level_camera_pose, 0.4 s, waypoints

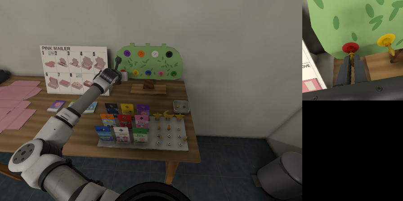R -174 440 677, 5 50 86, 100 0 -5, 8. Base. Camera 1342, 0 69 72, 100 0 0
R456610419505550586600500495008 B500500500

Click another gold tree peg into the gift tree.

R457610422506549587600500493000
